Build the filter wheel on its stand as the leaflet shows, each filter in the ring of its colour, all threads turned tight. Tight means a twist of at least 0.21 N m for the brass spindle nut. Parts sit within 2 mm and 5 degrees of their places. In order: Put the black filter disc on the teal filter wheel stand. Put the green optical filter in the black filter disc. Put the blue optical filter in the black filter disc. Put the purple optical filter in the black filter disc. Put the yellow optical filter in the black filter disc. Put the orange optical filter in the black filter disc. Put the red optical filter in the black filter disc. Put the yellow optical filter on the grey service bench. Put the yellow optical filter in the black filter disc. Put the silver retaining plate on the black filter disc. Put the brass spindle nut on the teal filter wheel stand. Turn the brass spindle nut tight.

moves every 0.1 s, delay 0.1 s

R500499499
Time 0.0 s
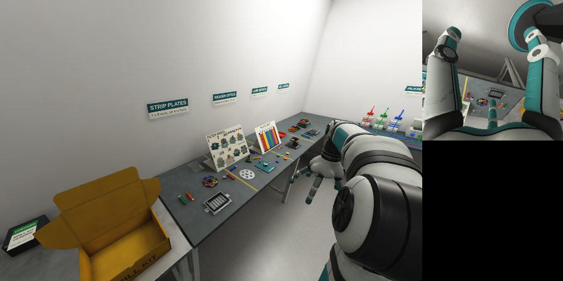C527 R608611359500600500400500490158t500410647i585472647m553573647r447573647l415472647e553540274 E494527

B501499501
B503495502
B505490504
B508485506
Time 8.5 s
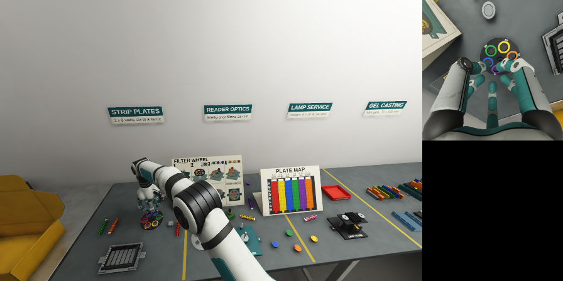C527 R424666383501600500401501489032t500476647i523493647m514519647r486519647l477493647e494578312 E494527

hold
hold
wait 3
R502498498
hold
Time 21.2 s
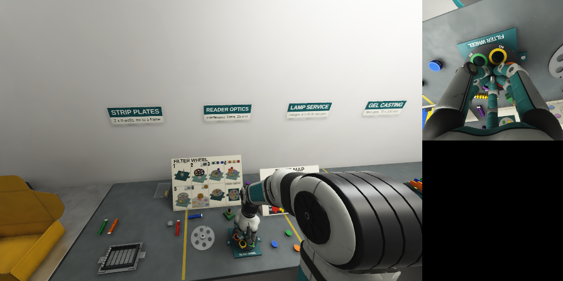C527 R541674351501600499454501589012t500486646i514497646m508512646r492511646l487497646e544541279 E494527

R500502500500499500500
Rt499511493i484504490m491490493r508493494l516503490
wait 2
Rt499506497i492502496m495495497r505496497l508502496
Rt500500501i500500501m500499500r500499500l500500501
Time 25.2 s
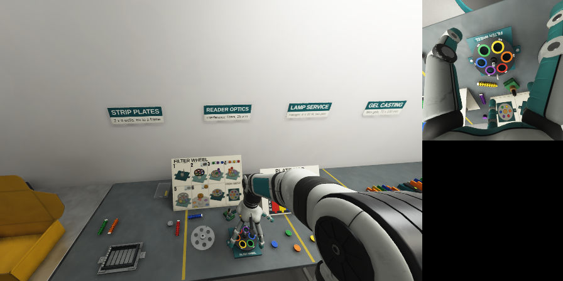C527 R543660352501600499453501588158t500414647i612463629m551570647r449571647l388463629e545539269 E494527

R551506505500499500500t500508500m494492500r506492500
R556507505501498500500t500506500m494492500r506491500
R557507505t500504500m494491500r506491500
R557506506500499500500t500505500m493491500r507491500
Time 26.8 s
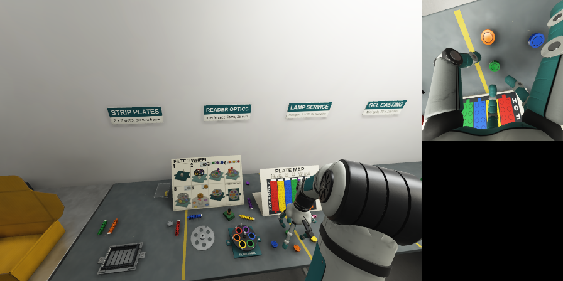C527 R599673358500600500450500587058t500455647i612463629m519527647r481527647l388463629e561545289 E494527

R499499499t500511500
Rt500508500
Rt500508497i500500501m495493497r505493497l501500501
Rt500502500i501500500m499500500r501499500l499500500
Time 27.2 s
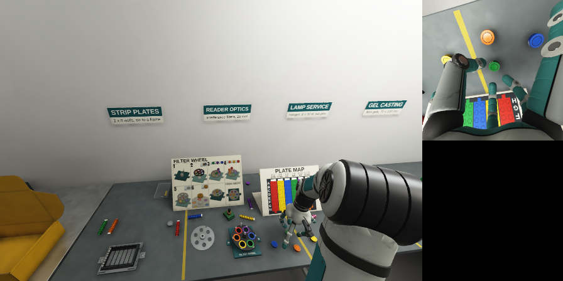C527 R598673358500600500450500587042t500469647i612463629m517522647r484523647l388463629e561545289 E494527

Rt500501500m499500500
R500502500t500509497i497501503m496495497r504495497l503501503
R499507500t500501500i499500501m501501500r499501500l501500500
R498512501t500500501
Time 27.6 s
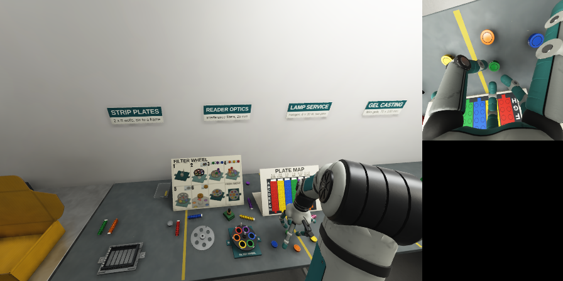C527 R598673358500600500450500587034t500474646i613463629m514520646r486520646l388464630e561545289 E494527

R497515502i501500499r497504502l497499497
R498516502t500499501l498499498
R499513500
R500510499l496499496
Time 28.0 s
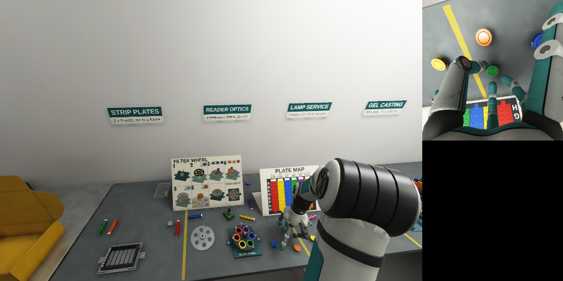C527 R597680359500600500450500586037t500473647i612464630m515521646r484521647l390464632e563547293 E494527

R500506499i502499498
R500503499
hold
hold
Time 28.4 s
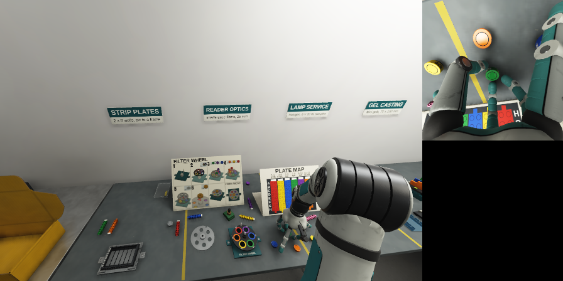C527 R597683359500600500450500587037t500473647i612464630m515521646r484522647l389464631e564548295 E494527

hold
Rt500503500m499498500r502497500l498499498
Rt500505500m498497500r503496500
Rt500505500m498496500r503496500
Rt500505500m497496500r503496500
Rt500504500m497496500r503497500
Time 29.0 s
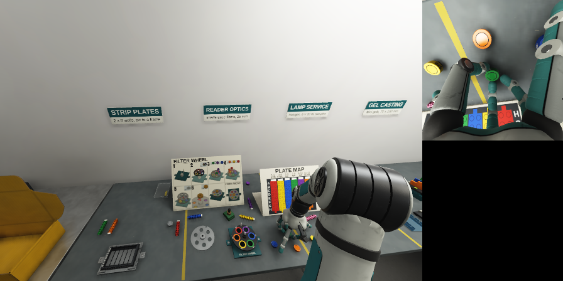C527 R597683359500600500450500587030t500478647i613463629m514519646r487518647l389464631e564548295 E494527

Rt500503499i499500500m499499500r502497499
Rt500509495i498501502m496494496r505493495l501500500
Rt500515491i495502505m492490493r508488492l504501503
R500498499t500515491i494502505m492490493r508488492l506502505
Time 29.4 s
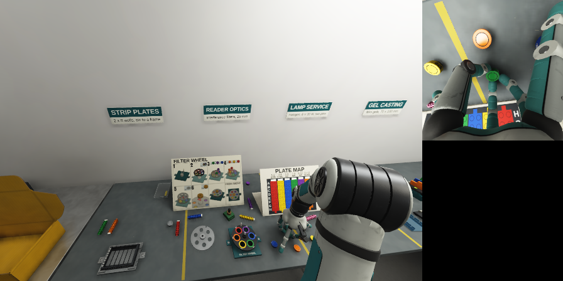C527 R597683359500600500450500587023t500481646i611464631m512516646r489516647l389464631e564548295 E494527

R500496499t500516491i493502506m491489493r509487492l505502504
R500493499t500516490i494502505m492488492r509486491l503501503
R500489499i494502504l502501501
R501486500i496501503
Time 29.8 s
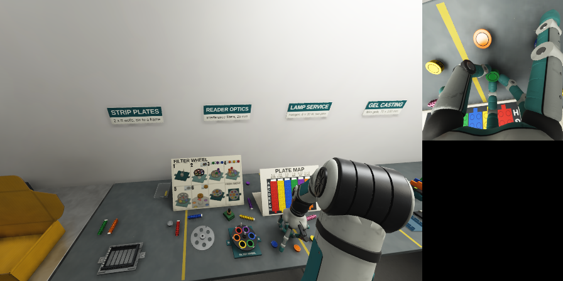C527 R597682359500600500450500587021t500482645i604466637m511515645r489516646l399467639e563548294 E494527

R501486500l502501501
R500489499t500516491i497501502l505502503
Ri499500501m491489493l506502504
R500498499
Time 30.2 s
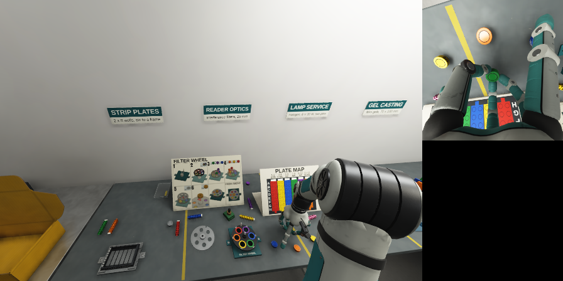C527 R597677359500600500450500587021t500482645i600467640m511515645r489516646l402468640e562546292 E494527

Ri500501500l504501502
R500499499
R496496497500499500500
R487491494i498500501r510486491l502501501
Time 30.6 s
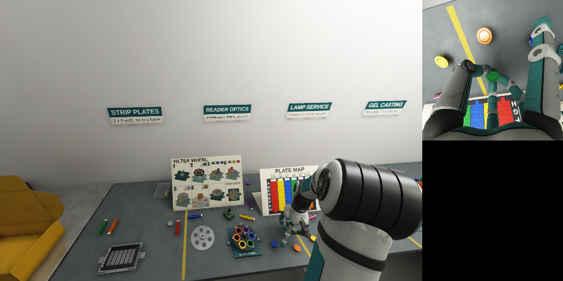C527 R597676359500600500450500587021t500482645i598468641m511515645r489516646l408470644e562546291 E494527

R475485490500498500500
R462481486500498500500
R454480485500497500500i498501501
R451481487500497500500
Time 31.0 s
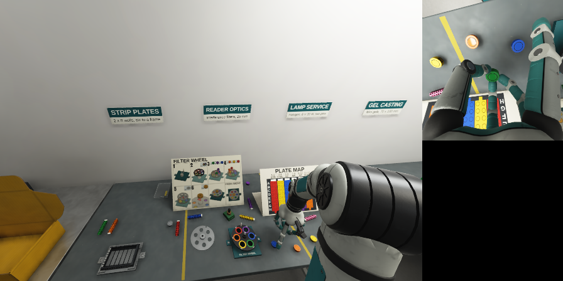C527 R584670355500600500447500585021t500482645i597469642m511515645r489516646l409471645e553542280 E494527

R450484489499497501500
R449486489499497501500i498501501l501500500
R449488486500497501500
R450492484500497501500i497501501l501500500
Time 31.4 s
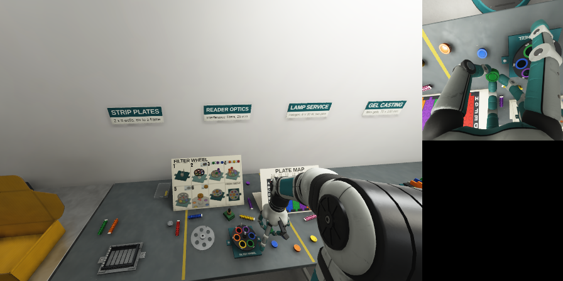C527 R565664350500600500444501583021t500482645i595470643m511515645r489516646l410471645e547540271 E494527

R457499484500497501500
R471507489i497501501
R484510494499499501500
R494506498499499501500
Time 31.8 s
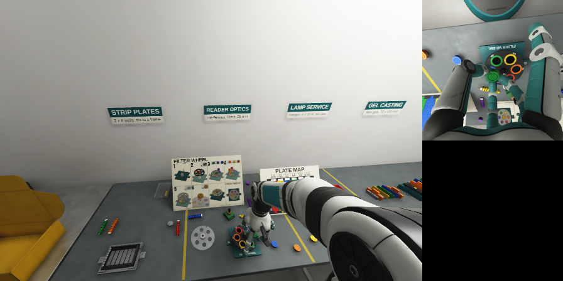C527 R548663345501600500441500581021t500482645i591471644m511515645r489516646l411471645e545539264 E494527

hold
hold
hold
hold
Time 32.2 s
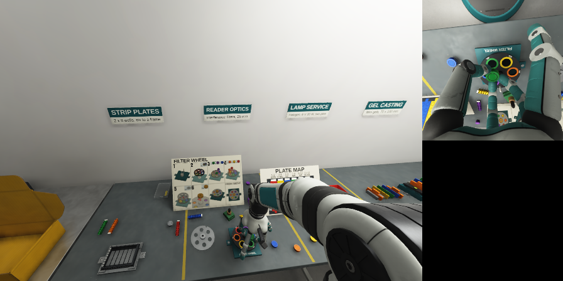C527 R546665344500600499440501580021t500482645i590471645m511515645r489516646l411471645e545539265 E494527

R501500500
R502500500
hold
hold
hold
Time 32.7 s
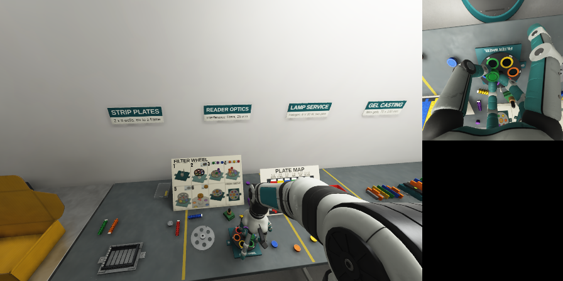C527 R546665344500600499440500580021t500482645i590471645m511515645r489516646l411471645e545539265 E494527

R501505499
R501510499
R501514499
R501515500
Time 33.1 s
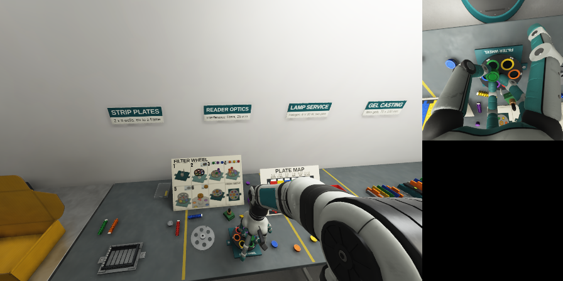C527 R546668344500600499440501580021t500482645i590471645m511515645r489516646l411471645e545539267 E494527

R500513500
R500510499
R501507499
R501506499
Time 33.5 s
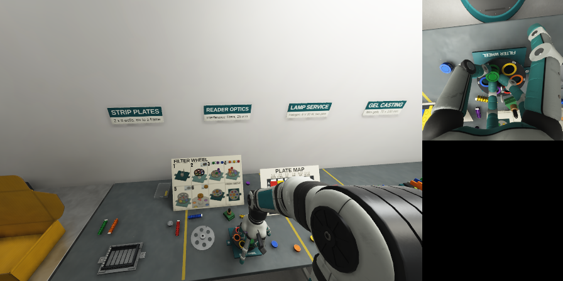C527 R546673344500600499440501580021t500482645i590471645m511515645r489516646l411471645e545539271 E494527

R501504500
R501503500i499500501m492488492
hold
hold
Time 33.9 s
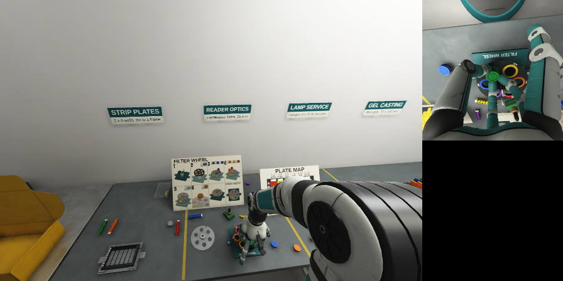C527 R546675344500600499440500580021t500482645i589471645m511515645r489515646l411471645e545540273 E494527

hold
Rt500508496m496494497r505493496
Rt500501500m499500500r500499500
Rt500499500m500501500r500501500
Rm500501500r500501500
Rt500500499i501500500m501501499r500501499
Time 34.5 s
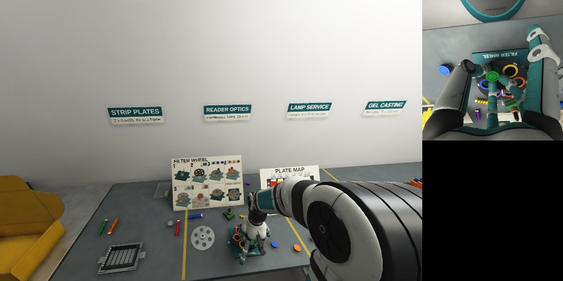C527 R546675344500600499440500580024t500480646i589471645m512516646r488517646l411471645e545540273 E494527

R500500499t500499499r499501499
Rt500498500m501501500r498502500
Rt500498500
Rt500499500
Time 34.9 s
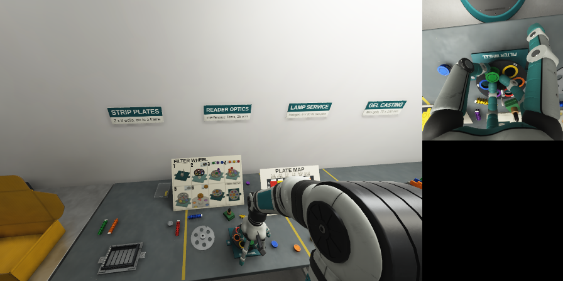C527 R546675344500600499440501580028t500478646i590471645m513517645r487518646l411471645e545540273 E494527

hold
R501497499
R501493499
R501490500t500499500i508497495m500501500l490497495
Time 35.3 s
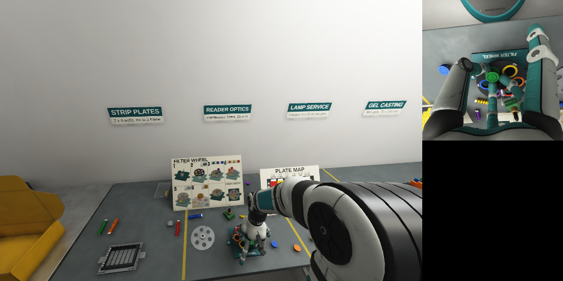C527 R546674344500600499440501580029t500478646i590471645m513517645r487519646l411471645e545540272 E494527

R501489500501500500500t500499501i510497494m501501501l488496493
R501492499t500498501i511496493m501502501l487496492
R501496499i512496492l487496491
Ri511496492l489497492
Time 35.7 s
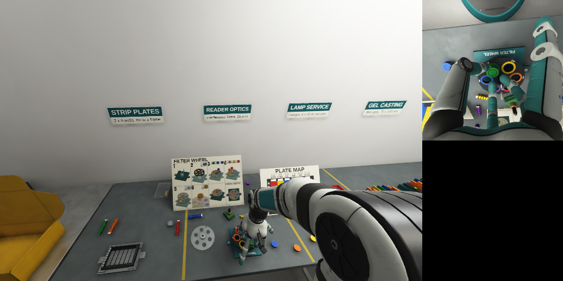C527 R546671344500600500440500580031t500477646i601468639m514519646r486519646l398467638e545539269 E494527

Ri509497493l492497493
Ri506498495
Rt500503500i504499496m499498500r501498500l497499497
Rt500507500m496495500r503495500
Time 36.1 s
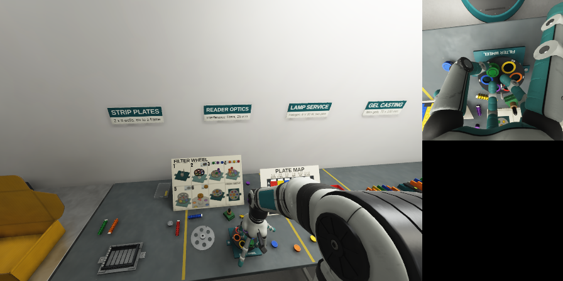C527 R546671344500600500440500580031t500476646i611464631m514519646r486519646l391464633e545539269 E494527

Rt500510500m494492500r505493500
Rt500506500m497495500r503495500
Rt500509495i502499498m495493496r505494496l499500499
Rt500501500i503499497m499499500r501500500l498499498
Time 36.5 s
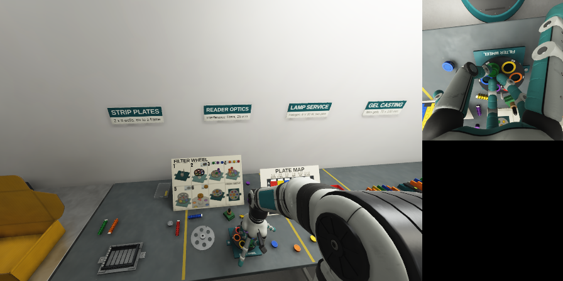C527 R546671344500600500440500580015t500485646i610465632m509513646r490513646l390464631e545539269 E494527

Rt500502501m498498501r502498501
Rm499499502r500499502l497499497
Rr502497501
Rt500512493i501499499m493490494r506491494l500500499
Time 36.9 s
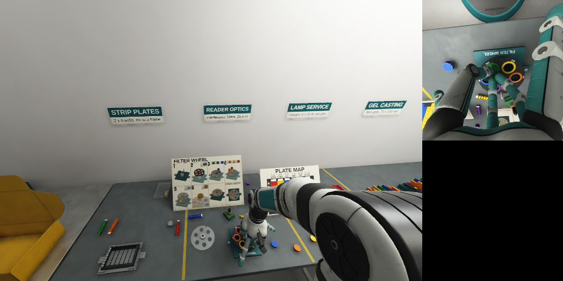C527 R546671344500600500440500580010t500488647i610465632m507510647r492511647l389464631e545539269 E494527

R500501500t500501500i504499496m499499500r501499500l497499497
R500503501
R500506502t500495503i503499497l497499498
R500508501i503499497l497499497
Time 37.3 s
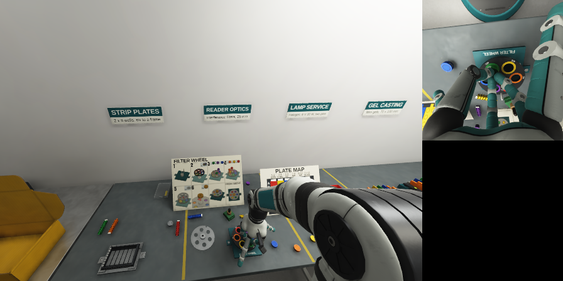C527 R546672344500600500440500580006t500490646i611464631m507508647r492509647l389464631e545539271 E494527

R501508499
R501508499m500502500
R501509499t500498501m500503501
Rm500504501
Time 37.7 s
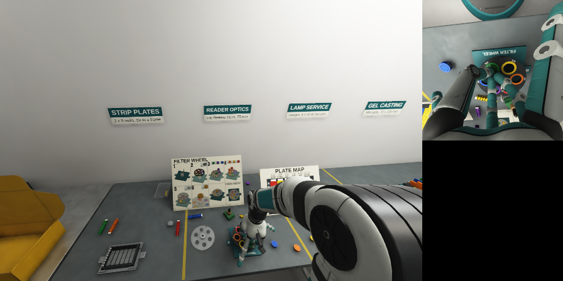C527 R546673345500600501440499580004t500489646i612464630m507507645r493507645l387463629e545540272 E494527

R501505498r500503502
R501498498m499505502r500504502
R501490499m499505502
R500482500m499502501
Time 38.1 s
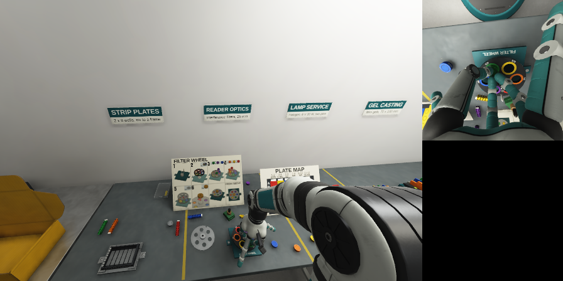C527 R546672344500600500440500580008t500488647i612464630m507510647r493510647l387463629e545539271 E494527

R500477499t500501500m500499500r501500500
R501475499r501499500
R501480500
Rr500499499
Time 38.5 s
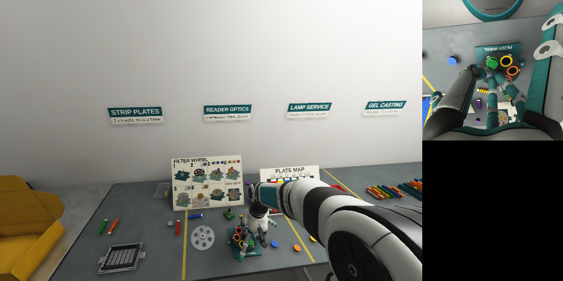C527 R546663344500600500440500580009t500489647i612464630m508510647r493510647l387463629e545539264 E494527

hold
R501500499
hold
R507500500500501500500t500497500m501502500r499502500
